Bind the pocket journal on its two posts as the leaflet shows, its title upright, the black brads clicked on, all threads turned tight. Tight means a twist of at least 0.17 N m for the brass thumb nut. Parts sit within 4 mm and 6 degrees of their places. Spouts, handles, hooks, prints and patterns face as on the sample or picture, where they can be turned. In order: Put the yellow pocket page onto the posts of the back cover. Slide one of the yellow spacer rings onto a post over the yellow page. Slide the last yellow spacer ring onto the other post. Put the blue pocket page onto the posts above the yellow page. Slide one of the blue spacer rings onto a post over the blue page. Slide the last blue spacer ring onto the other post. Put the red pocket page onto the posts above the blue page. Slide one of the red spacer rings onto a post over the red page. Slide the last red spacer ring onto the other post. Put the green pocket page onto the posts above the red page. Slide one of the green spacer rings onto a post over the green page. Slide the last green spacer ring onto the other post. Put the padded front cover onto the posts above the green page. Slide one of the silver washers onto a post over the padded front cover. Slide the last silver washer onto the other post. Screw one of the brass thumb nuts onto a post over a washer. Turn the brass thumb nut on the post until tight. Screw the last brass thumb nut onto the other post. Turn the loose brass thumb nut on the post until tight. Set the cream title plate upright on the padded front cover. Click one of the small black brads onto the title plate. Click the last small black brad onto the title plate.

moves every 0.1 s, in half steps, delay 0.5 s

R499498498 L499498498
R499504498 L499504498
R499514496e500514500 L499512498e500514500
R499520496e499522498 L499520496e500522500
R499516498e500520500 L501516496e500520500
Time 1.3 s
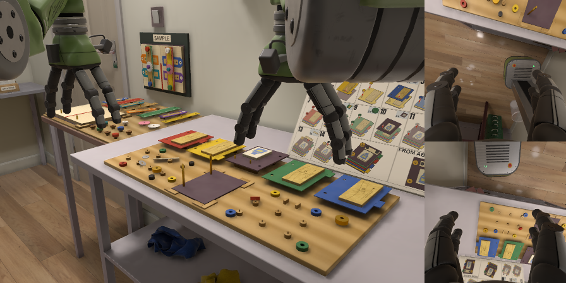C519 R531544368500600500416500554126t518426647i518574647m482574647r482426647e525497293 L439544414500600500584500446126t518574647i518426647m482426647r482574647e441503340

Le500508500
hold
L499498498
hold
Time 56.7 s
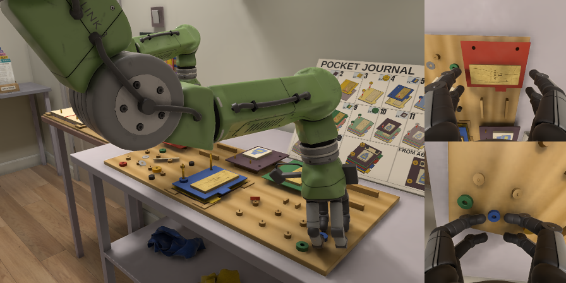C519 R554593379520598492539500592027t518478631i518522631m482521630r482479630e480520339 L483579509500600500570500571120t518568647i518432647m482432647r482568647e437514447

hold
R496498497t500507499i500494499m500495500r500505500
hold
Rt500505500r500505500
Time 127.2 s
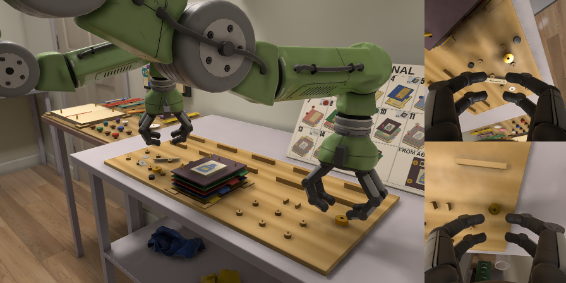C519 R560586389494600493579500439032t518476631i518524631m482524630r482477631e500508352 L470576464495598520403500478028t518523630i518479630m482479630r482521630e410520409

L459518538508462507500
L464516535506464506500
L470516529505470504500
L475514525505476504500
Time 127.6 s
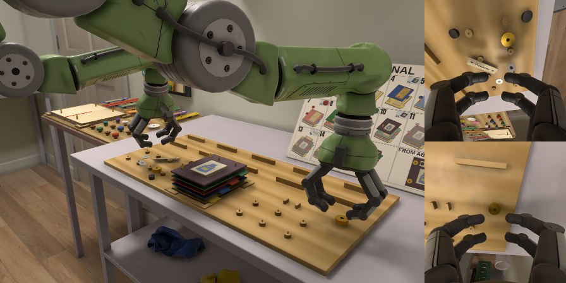C519 R559586389494600493579500439032t518476631i518524631m482524630r482477631e500508352 L461580474486596523414500448024t518521630i518481630m482481630r482519630e410521410

L482512517504484503500
L487510509503490501500
hold
L497502499
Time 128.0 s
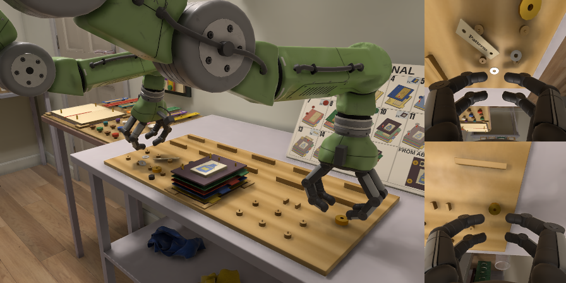C519 R560586389494600493579500439032t518476631i518524631m482524630r482477631e500508352 L453584482475594522432499427025t518521631i518480630m482480631r482520630e414521413

L499500498500500500500
hold
L500502500
L501516497
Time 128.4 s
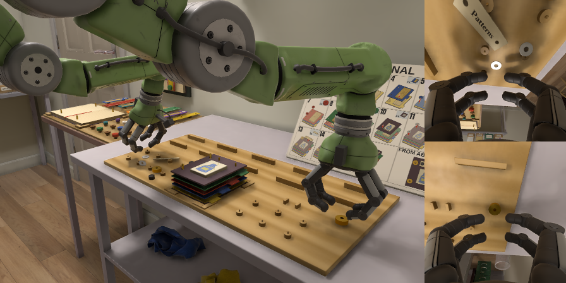C519 R560586389494600493579500439032t518476631i518524631m482524630r482477631e500508352 L450587486471593521440500420025t518521631i518480630m482480631r482520630e415521416

L500530496
L500530496
L499520498
L499510498
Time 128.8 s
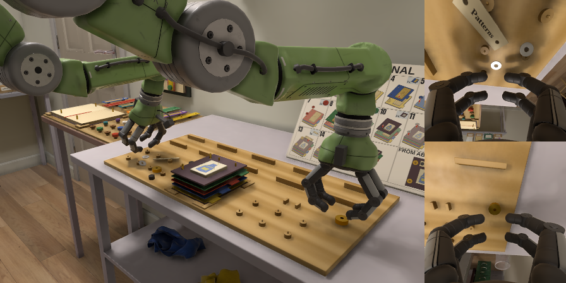C519 R559586389494600493579500439032t518476631i518524631m482524630r482477631e500508352 L450587486471593521440500420025t518521631i518480630m482480631r482520630e415521416

hold
hold
Lt500499501
hold
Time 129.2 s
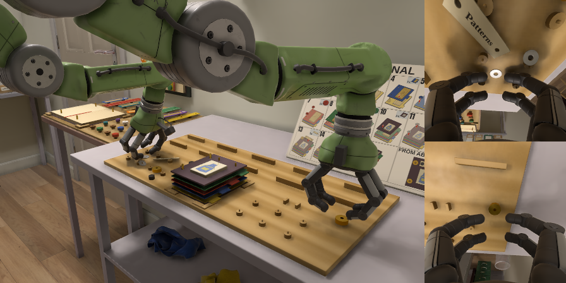C519 R560586389494600493579500439032t518476631i518524631m482524630r482477631e500508352 L450592485471593521440500420025t518521631i518480630m482480631r482520630e416522416

hold
L499502498i500500501
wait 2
Lt500495500i500505500m500505500r500495500
hold
Li500505500m500505500r500495500
Lt500497500i500505500m500505500r500495500
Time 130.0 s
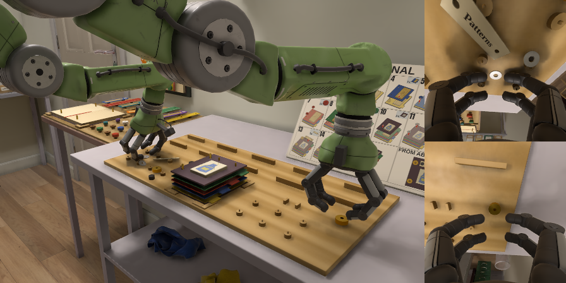C519 R559586389494600493579500439032t518476631i518524631m482524630r482477631e500508352 L450593485471593521440500420025t518521631i518480630m482480631r482520630e416522416

L496500497
Lt500497500
Lt500501500i500501500m500501499
Lt500500499i500503498m500503498r500498498
L497500499
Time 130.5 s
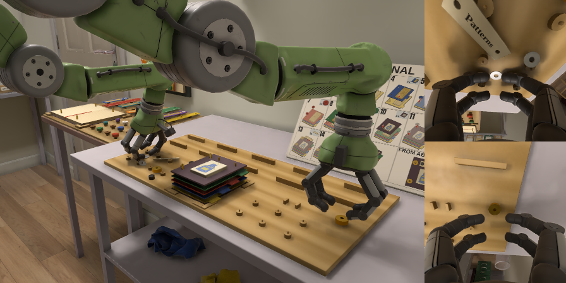C519 R560586389494600493579500439032t518476631i518524631m482524630r482477631e500508352 L450593485471593521440500420017t518516630i518484630m482485631r482515630e416522416

L497494499t500498499i500504499m500503499r500497499
L503486496i500502500
L511478492i500502500
L525472480t500499500i500502500
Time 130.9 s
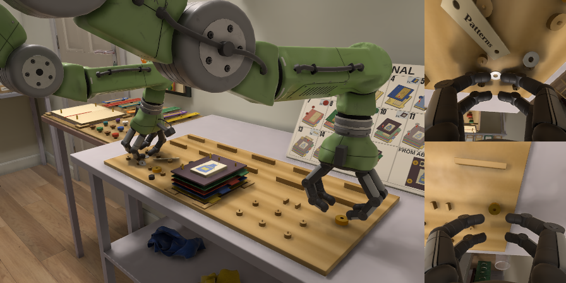C519 R560586389494600493579500439032t518476631i518524631m482524630r482477631e500508352 L450593485471593521440500420014t518515630i518486630m482488630r482512630e416522416

L542466468t500499502i500499502m500497502r500503502
L561464456
L575462446t500499501i500498501
L584462441
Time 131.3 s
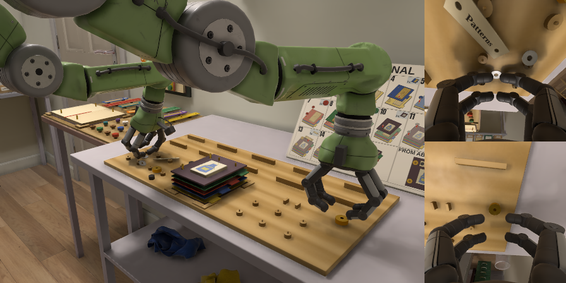C519 R559586389494600493579500439032t518476631i518524631m482524630r482477631e500508352 L450591485471593521440500420009t518514629i518489629m482491629r482509629e416522416

L562474455
L527488479
L503498496
hold
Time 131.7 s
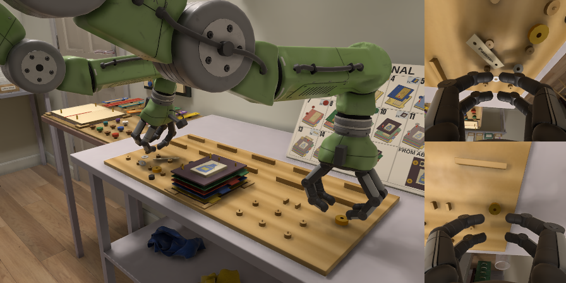C519 R559586389494600493579500439032t518476631i518524631m482524630r482477631e500508352 L461584477471593522440500420008t518513631i518489631m482489630r482512631e418520416

L496500500500500500500t500502500i500498500m500498500r500502500
L486502508t500507500i500493500m500492500r500508500
L473506517t500508500i500492500m500492500
L451512531r500506500
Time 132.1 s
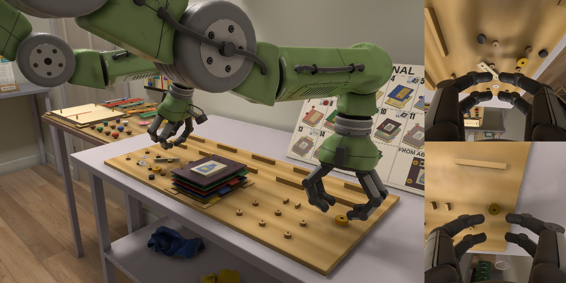C519 R560586389494600493579500439032t518476631i518524631m482524630r482477631e500508352 L472580470471593522440500420008t518512631i518488631m482488631r482512631e423518417

L435518544m500497500
L424522550
L424522550
L439518539
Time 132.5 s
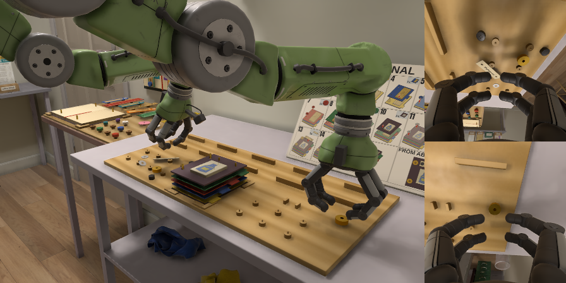C519 R560586389494600493579500439032t518476631i518524631m482524630r482477631e500508352 L470580471471593522440500420017t518517631i518484631m482484631r482516631e423518417

L459510529502500499500
L478504514
hold
hold
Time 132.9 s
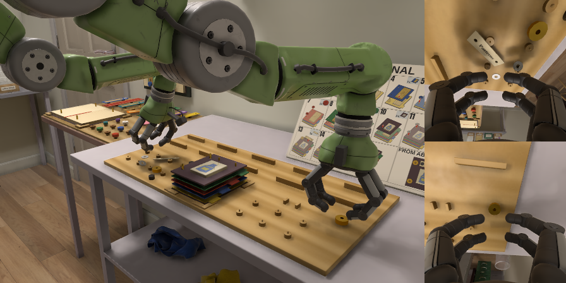C519 R560586389494600493579500439032t518476631i518524631m482524630r482477631e500508352 L456584480471593521440499420025t518521631i518480631m482480631r482520631e418520416

hold
hold
hold
L501500497
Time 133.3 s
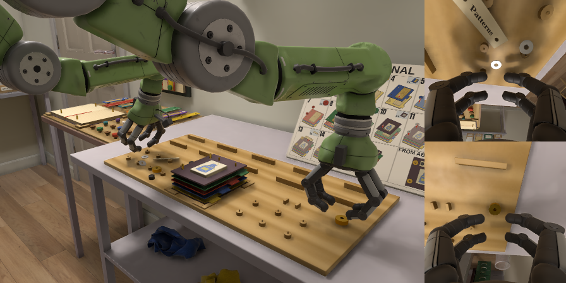C519 R559586389494600493579500439032t518476631i518524631m482524630r482477631e500508352 L449586486471593521440500420025t518521631i518480631m482480631r482520631e415521415

hold
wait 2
L501516497
L502532495
L502532495
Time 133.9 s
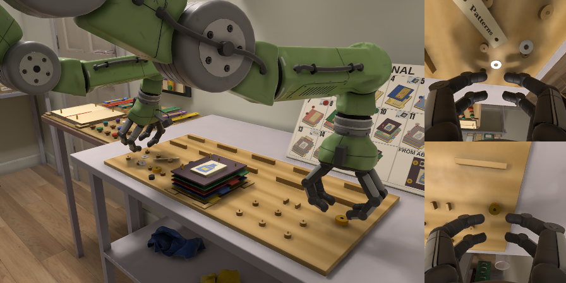C519 R559586389494600493579500439032t518476631i518524631m482524630r482477631e500508352 L449586486471593522440500420025t518521631i518480631m482480631r482520631e415521415

L501520497
L499510498
hold
hold
